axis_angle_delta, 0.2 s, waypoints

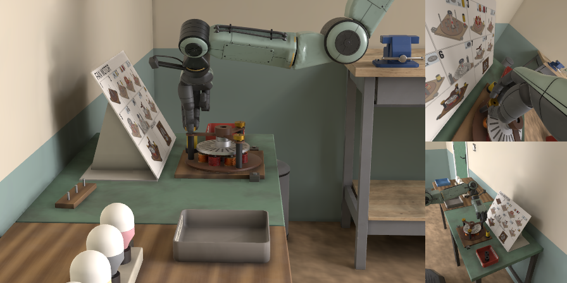R 650 -88 113, 0 0 -100, 1 -100 0, 17, tips 19 38 148, 32 74 150, 8 73 149, -14 52 68. Base. Camera 529 1663 511, 4 -97 -25, -100 -4 -1

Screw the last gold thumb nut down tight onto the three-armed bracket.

position: -0.1 0.0 0.0; rotation: -0.23 0.28 -0.93 1.1; gripper: 0.2; thumb: 0.1 1.8 -0.5; index: -0.2 -0.9 -0.3; middle: 0.0 -0.8 -0.3; ring: 0.0 0.0 0.0
base: 0.0 0.0 0.0
